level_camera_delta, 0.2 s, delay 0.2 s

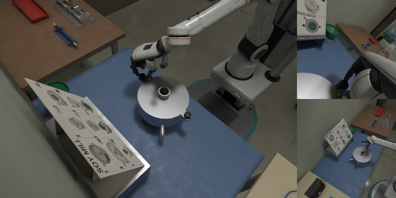R -2 727 636, 0 100 0, -93 0 37, 16, tips 23 41 176, 22 93 177, 10 64 99, -14 58 88, -31 57 79. Base. Camera 888, 3 83 56, 100 -4 0

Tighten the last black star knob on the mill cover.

R500500500500500500488t477509500i521490500m500500499r500500499l500500500 B500500500
